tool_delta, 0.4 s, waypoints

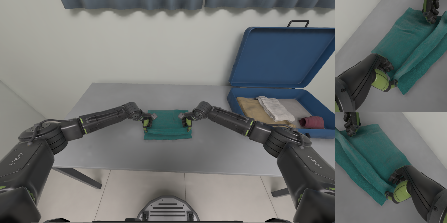R 114 625 428, -1 97 -23, -31 21 93, 32, tips 15 23 124, 21 70 125, 4 71 125, -13 71 122, -27 73 109. L -121 625 424, 0 97 -23, -28 -22 -94, 32, tips 15 -23 124, 21 -71 125, 4 -71 125, -13 -71 122, -27 -73 109. Base. Head 0 48. Camera 1422, 0 74 67, 100 0 0

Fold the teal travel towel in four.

R494492401486492465504t500498500i500502500m500502500r501501500l500501500 L507569419517496487504t500502500i500498500m500498500r500498500l500498500 B500500500
